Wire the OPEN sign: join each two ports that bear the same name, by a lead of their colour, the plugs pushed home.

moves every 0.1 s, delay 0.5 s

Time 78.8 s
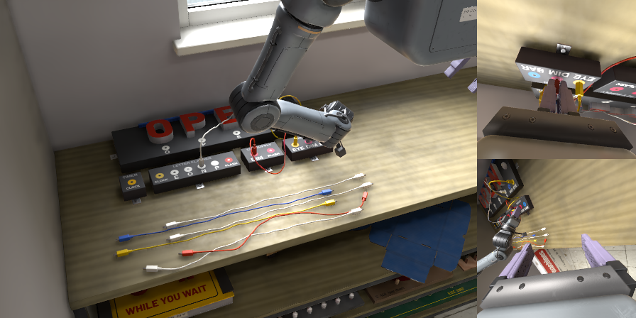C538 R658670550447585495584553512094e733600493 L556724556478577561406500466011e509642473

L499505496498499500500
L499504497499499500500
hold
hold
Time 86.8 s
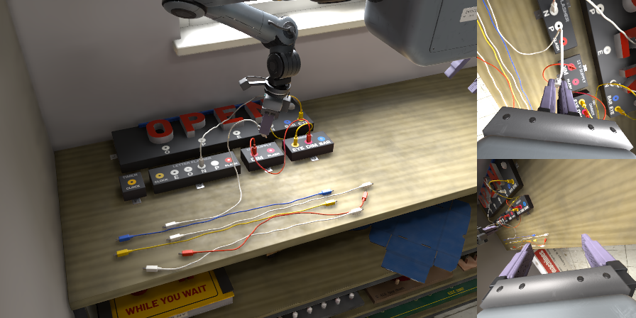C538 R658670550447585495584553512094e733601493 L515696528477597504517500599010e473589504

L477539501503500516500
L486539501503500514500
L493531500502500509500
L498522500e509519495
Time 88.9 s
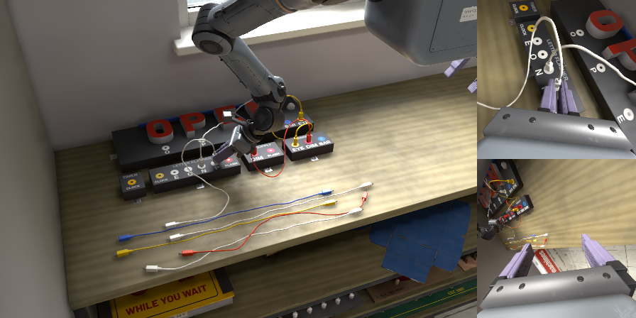C538 R658670550447585495584553512094e733600493 L483723530431571511516500599010e488611506

hold
L505509496499500496500
L503504498499501497500
L503503498500501498500
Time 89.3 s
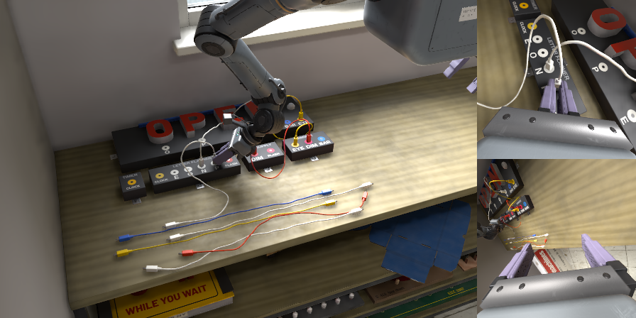C538 R657670550447585495584553512094e733600493 L483724530430571510515500599011e489613506

hold
hold
L503503499499500498500
hold
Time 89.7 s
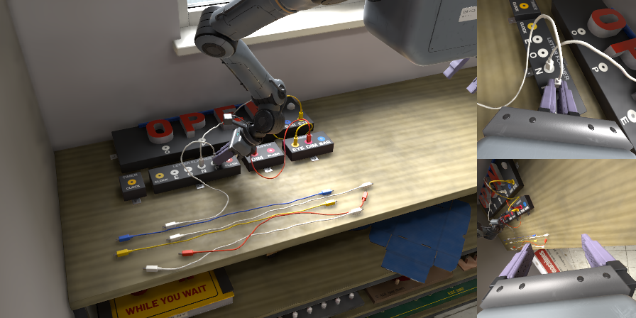C538 R657670550447585495584553512094e733601493 L483724530430571511515500599011e489613506

hold
L502502499500500499500
L501500500500500499510
L501500500500500499506
hold
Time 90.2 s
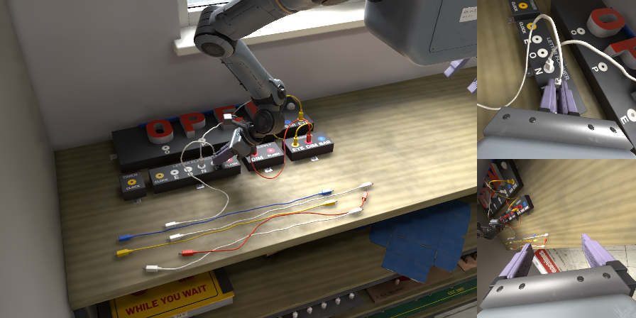C538 R657670550447585495584553512094e733601493 L483724530430571511516500599010e489613506

hold
hold
hold
L501498500500500500508
L509489498
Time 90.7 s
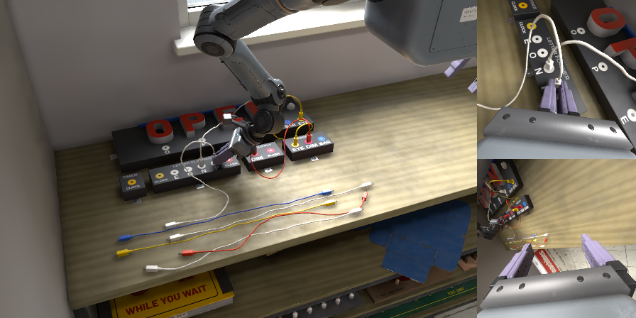C538 R658670550447585495584553512094e733601493 L483724530431571511516500599010e488612506

L518479497500500499500
L521468496500497494500
L518459496499494489500e479476498
L508454493499492486500e469464492
L498457487499492484500
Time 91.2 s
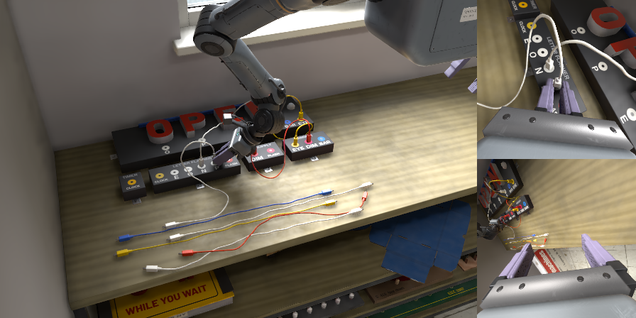C538 R658670550447585495584553512094e733600493 L483724530431572511516500599016e488612506

L485471474498492484500
L475484464498491484500
L471494461499491486500
L470500461499492489500
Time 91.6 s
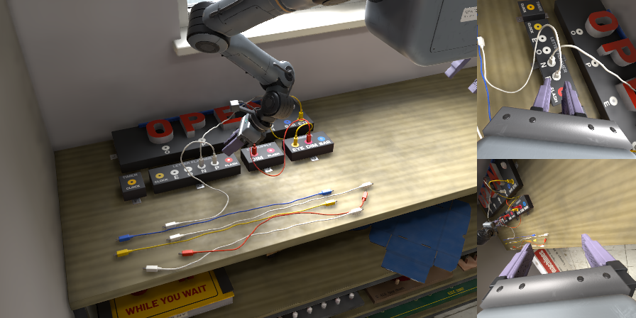C538 R658670549447585495584553512094e733601493 L491711528438578508512499599024e483607505

L471507461499493500500
L472512461498493511500
L475518462497493515500
L477522463497493517500e507520512
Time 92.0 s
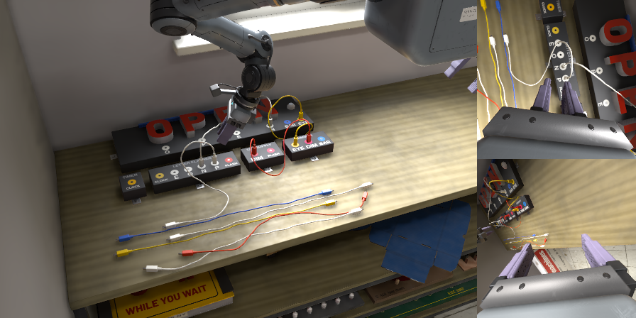C538 R658670550447585495584553512094e733600492 L486697518457590500499500600024e465591486

L480527464497493517500
L484531467497493517500
L486534468497493517500
L488533470497494515500
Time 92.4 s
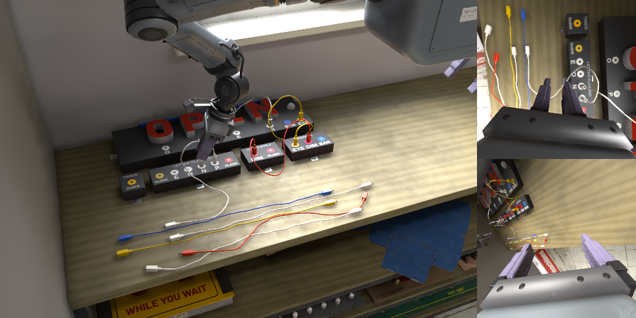C538 R658670549447585495584553512094e733600492 L473700500458591493488501599024e460586468

L491527476498496511500
L493519483499497506500
L496510492
L498503498499500501500
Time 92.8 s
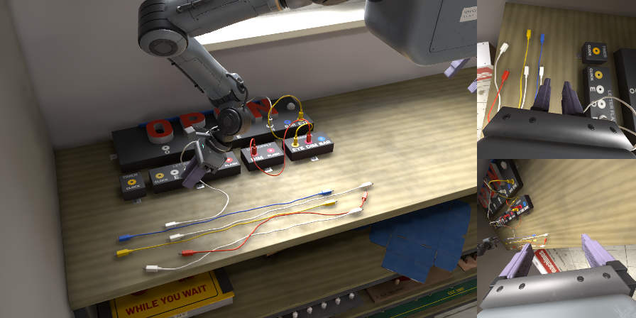C538 R658670550447585495584553512094e733600493 L464711485438577484476501597024e465598474

hold
L501500500500500500500
L499501500500500500493
L494505498500499500500
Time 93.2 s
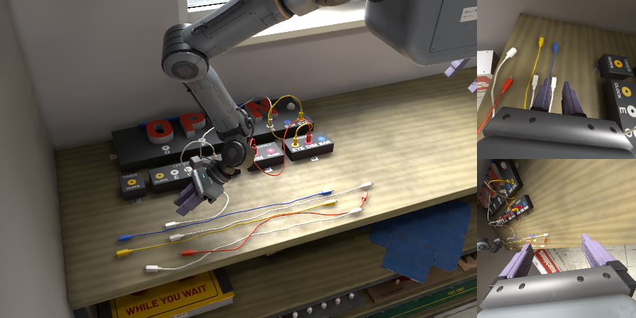C538 R658670550447585495584553512094e733600493 L460723474427565477470500595024e473612477

L489510497
L488514497500498499500
L490517497
L495515498
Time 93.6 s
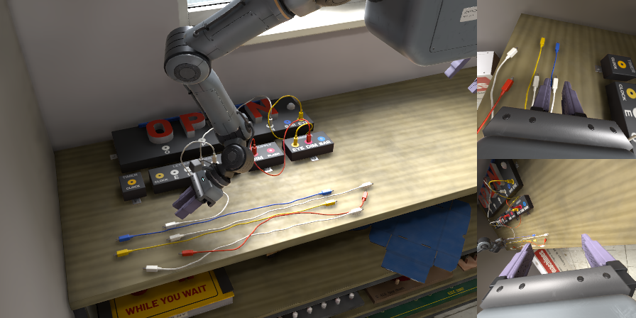C538 R658670550447585495584553512094e733600493 L459724473427564476469500595024e474613477

L499511499
hold
L500501501
hold
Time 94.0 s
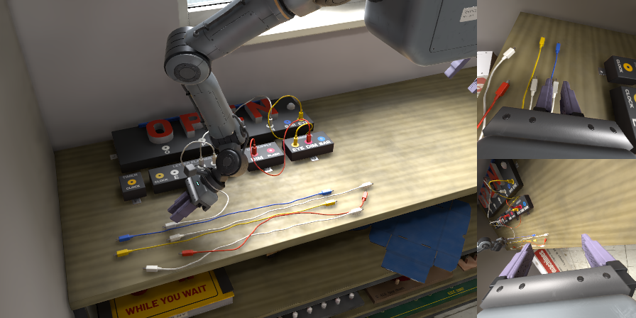C538 R658670549447585495584553512094e733600493 L455728472427564475468500595018e475614478

L499500500500500500482
hold
L500500500
hold
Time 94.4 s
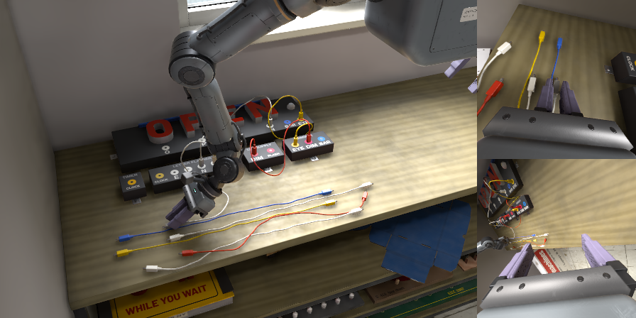C538 R658670550447585495584553512094e733600493 L454733472428564475467500594017e477616478

hold
hold
hold
hold
hold
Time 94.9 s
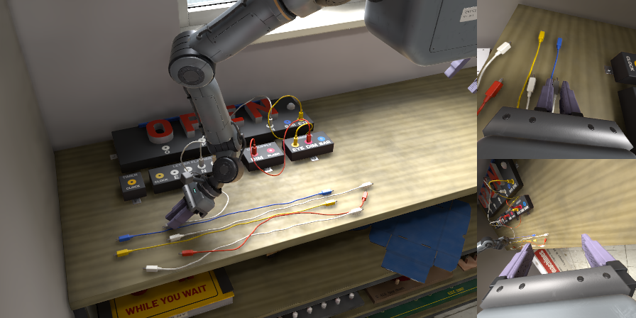C538 R658670550447585495584553512094e733600493 L454733472428564475467500594016e476616478

hold
L500487502502499499500e491489500
L501474505503498497500
L499464507506497493500
L499460507510495490500
L500459509512494488500
L502461514513494488500
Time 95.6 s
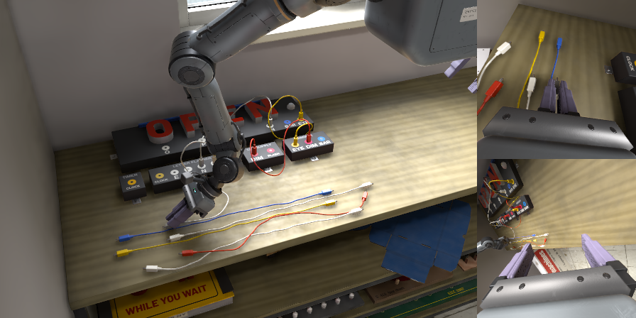C538 R658670550447585495584553512094e733600493 L454732472428565475467500594010e476616478

L504464522513494488500
L505469528513495488500
L506477534513495488500
L506485538513494487500
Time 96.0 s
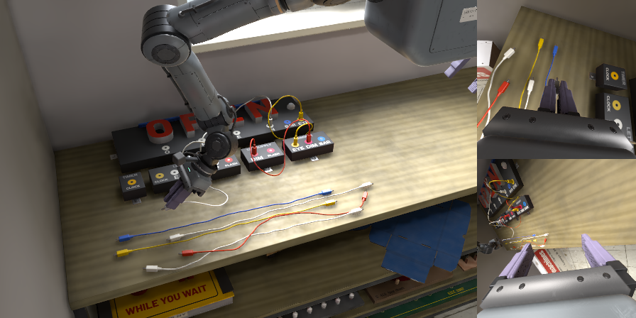C538 R658670550447585495584553512094e733601493 L454716475438575479461493592010e465600471

L506491541512494487500
L507495542512495488500
L508497543512495488500
L508498542512494487500e499498508
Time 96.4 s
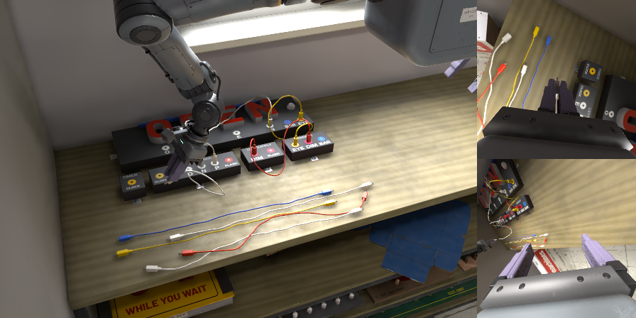C538 R658670550447585495584553512094e733601492 L456701485454588491451484586010e458581454

L507497542511494486500
L506497543511495486500
L507498543511495485500
L508498542510495485500
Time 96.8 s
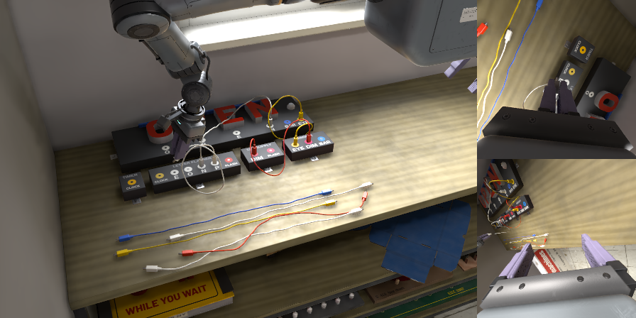C538 R658670550447585495584553512094e733601493 L458698501470595503442479579010e458577450

L508498542510495486500
L508500543511495486500
L508507541511495486500
L507515538510495486500
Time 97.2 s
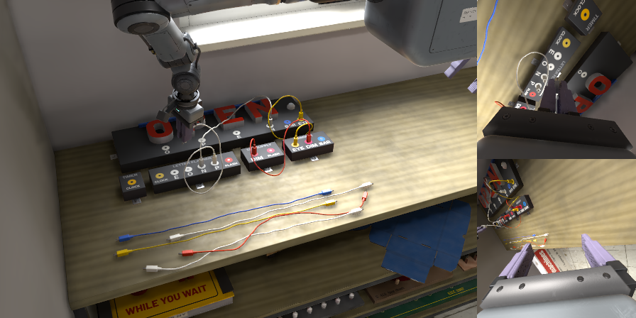C538 R658670550447585495584553512094e733601493 L462697522491598519430480569010e458577454

L506524533510495486500e507523525
L505532527510495486500
L504537519510494487500
L503537511509495488500
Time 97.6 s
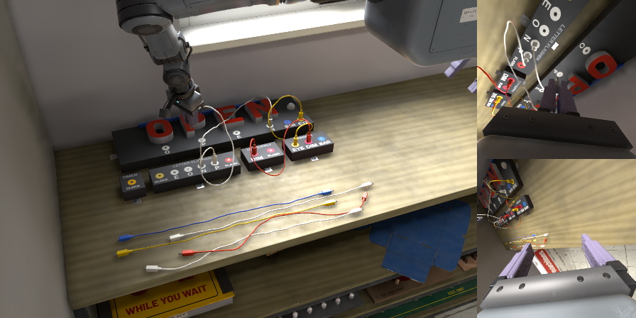C538 R658670550447585495584553512094e733601493 L465697541511593535421486560010e458580461

L502530505506497493500
L500521503
L499511502
L500504500500500500500
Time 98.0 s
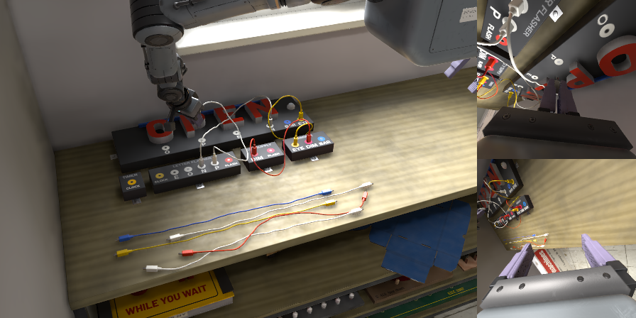C538 R658670550447585495584553512094e733601493 L468708555527583549415496553010e461590471

hold
L500500499
L500500500
L499502500
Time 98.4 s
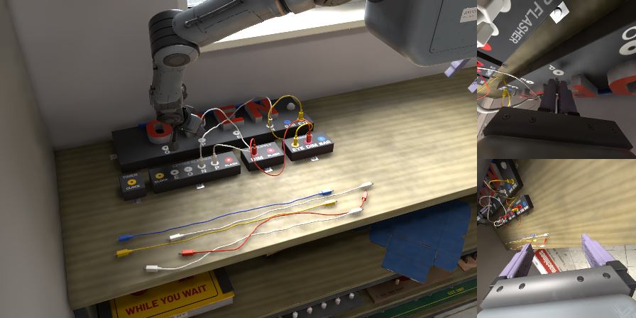C538 R658670550447585495584553512094e733601493 L469719558532576556413500549011e468603476

L499505500
L500506500
L500505500
L501506498499500500500
L502509497497500500500
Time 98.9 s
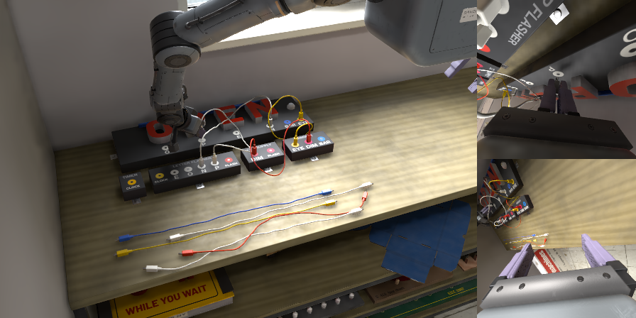C538 R658670550447585495584553512094e733601493 L469720558532576556413500549011e468604477

L503513495
L505516493496500500500
L506519492
L506519491495500500500
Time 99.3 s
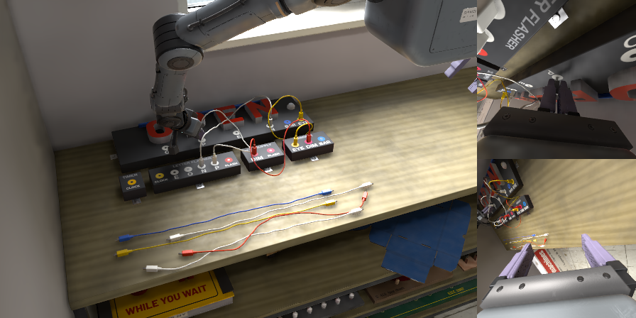C538 R658670550447585495584553512094e733601493 L469722558532576556413500550011e469606478

L506518491
L506516492
L504509494497500501500
L502503496498500501500
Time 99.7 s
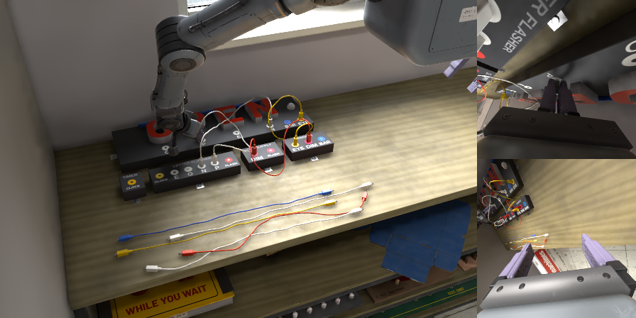C538 R657670550447585495584553512094e733601493 L469724558532577556413501549011e471608479

L501502497498500501500
hold
hold
L500501498500500500500
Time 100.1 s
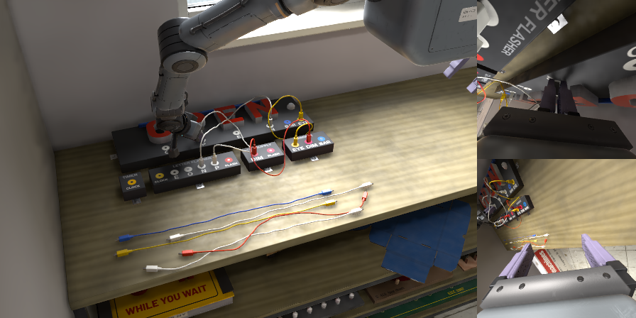C538 R657670550447585495584553512094e733601493 L469725558533576556413502549011e472609479

L500500499500500501510
L500500499500500501506
hold
hold
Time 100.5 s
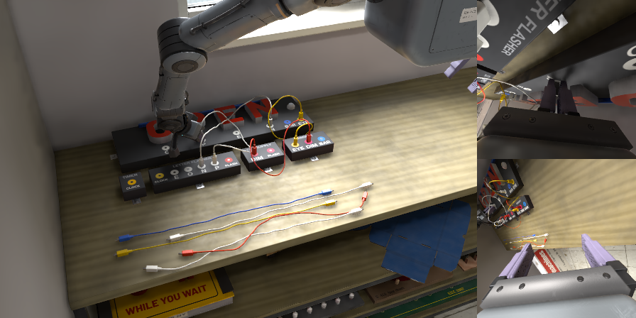C538 R658670550447585495584553512094e733601493 L469725558532577556413501549011e471609479

L498498499500500500504
L495487493
L491476485499500500500e482474484
L488467483493500504500
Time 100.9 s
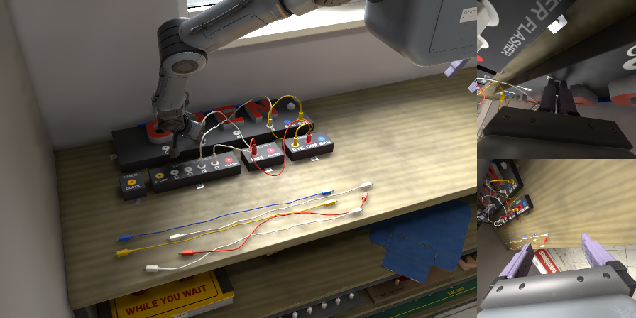C538 R658670550447585495584553512094e733601493 L469725558532577556413500549017e471609479

L491462486487500507500
L495460488484501508500
L495462486483501509500
L492469478483500510500
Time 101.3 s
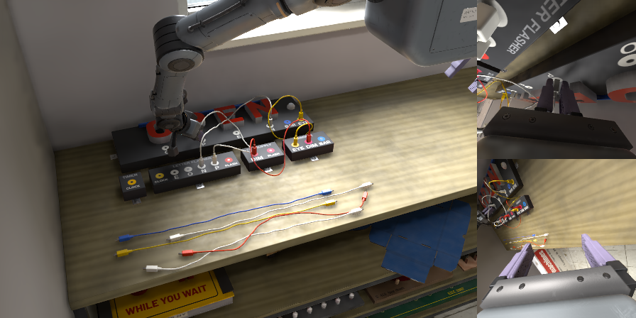C538 R658670550447585495584553512094e733601493 L467721555531577556413500549017e469606477

L488479469483500510500
L486489463482500509500
L486496461483501509500
L486500460485505511500
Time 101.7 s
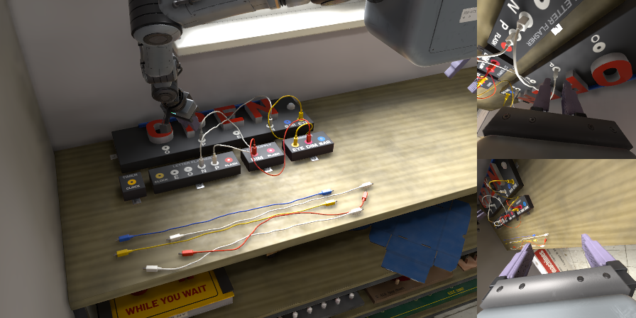C538 R658670550447585495584553512094e733601493 L464705549523589540413500549025e461589470

L485503459488509512500
L485504461489510512500e499494494
L485505460489511513500e499495495
L486506462490511513500
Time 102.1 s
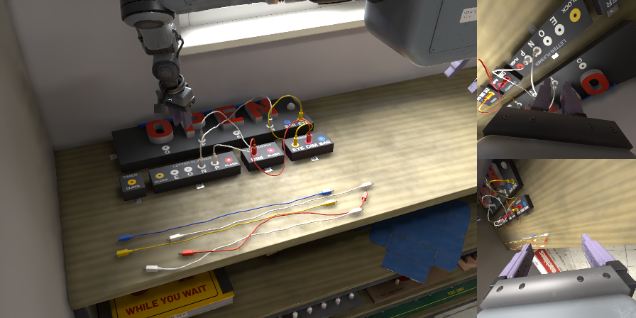C538 R658670550447585495584553512094e733601493 L458696535509598517413500549025e458580467

L486509461490510512500
L485512461490510512500
L485514463490511512500
L486516464490511513500
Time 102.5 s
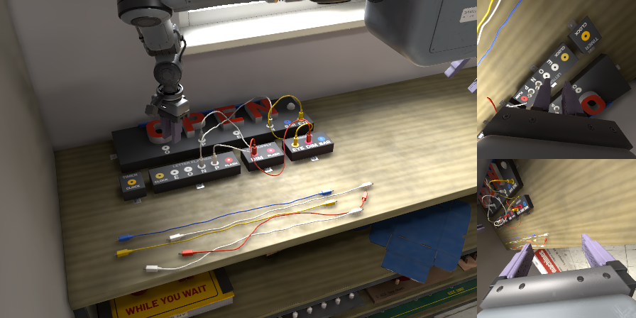C538 R658670549447585495584553512094e733601493 L452698517492600499420494560025e458578464

L486518465490511513500
L487520465490511512500
L487520466490510512500e505520505
L486520466490510513500e507524502
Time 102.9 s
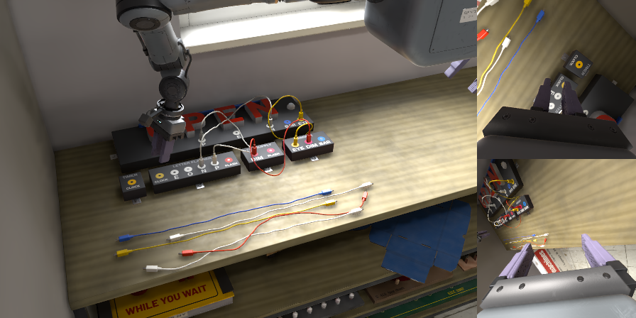C538 R658670550447585495584553512094e733601493 L445702500472595487433491573025e458578462

L486521466490511513500e508525503
L487521466490511512500e509526503
L487520467491510512500e510527502
L489517472494507509500
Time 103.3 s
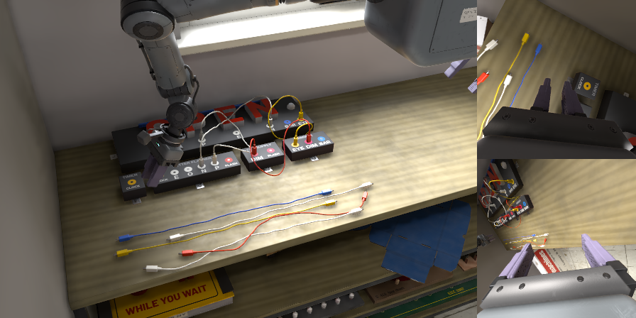C538 R658670550447585495584553512094e733601493 L439710485452585479448492585025e459583464

L492513478496505505500
L495506488498503503500
hold
hold
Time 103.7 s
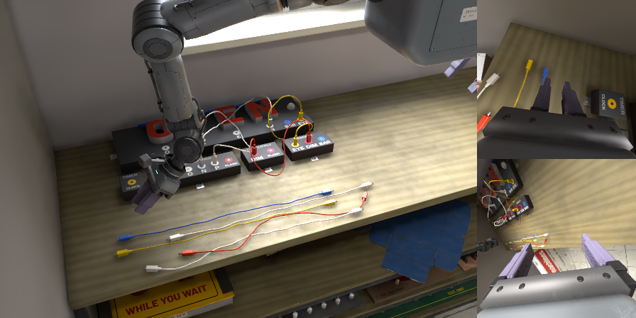C538 R658670550447585495584553512094e733601493 L433719470434571476464497593025e462594465

hold
L494507498500498499493
L488513497
L488517497500498500500
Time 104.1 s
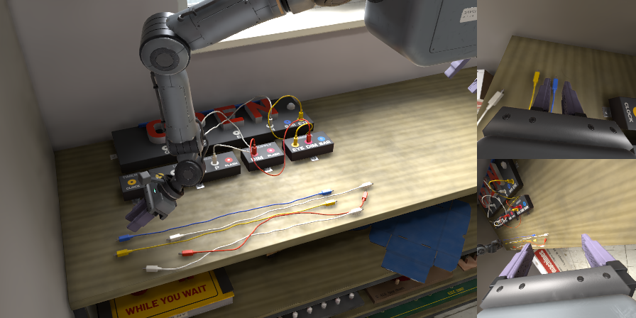C538 R658670549447585495584553512094e733601493 L430724462427564477470500595025e465601466

L491517497500498500500
L495515498
L498511500
L500506500
L500502500
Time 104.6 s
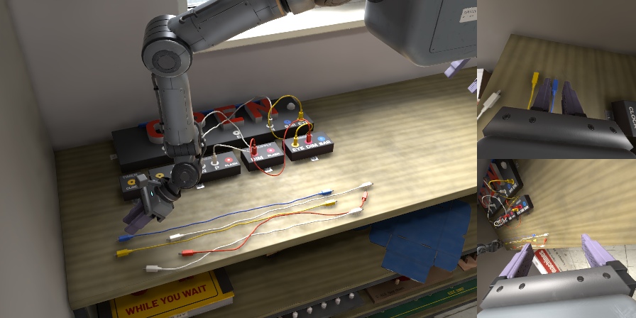C538 R658670550447585495584553512094e733601493 L428726461427565476469500595025e466604467

hold
L500500500499500500482
L500500500
hold
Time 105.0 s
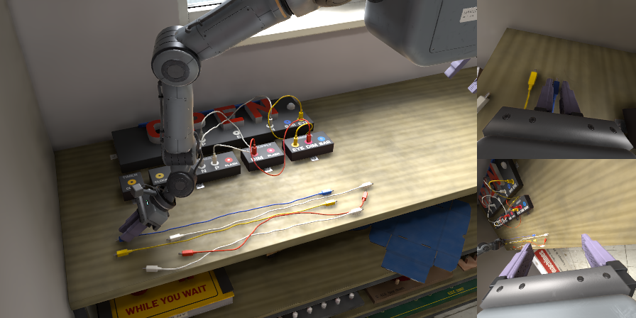C538 R658670550447585495584553512094e733601493 L425733460428564475467500594018e470610469

hold
hold
hold
hold
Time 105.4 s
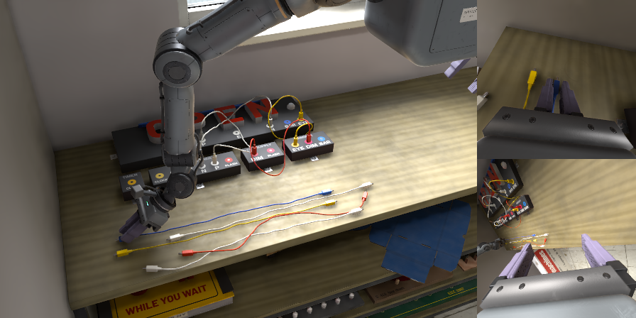C538 R658670549447585495584553512094e733601493 L425734460428564474467500594018e471610469

hold
L503487504501500499500
L507474507502500497500
L507464510505500494500e476455474
L510458513508500490500
L515455516509500488500
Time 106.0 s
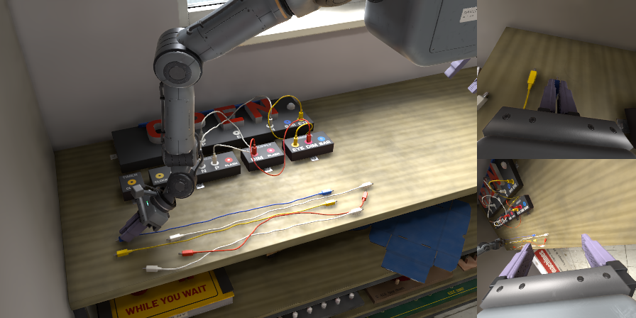C538 R658670550447585495584553512094e733601493 L425734460428564474467500594010e471611469

L519456521510500487500
L525462527510500487500
L529469533510500487500
L534480539510500486500
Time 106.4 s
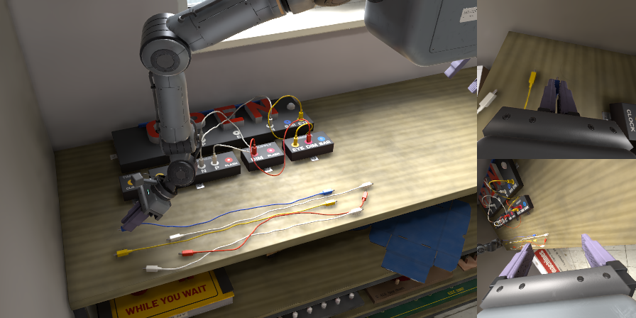C538 R658670550447585495584553512094e733601493 L427724463431569477467498594010e464599463

L537489542510500486500
L539495543511500486500
L539498543511501486500
L539499542510501486500
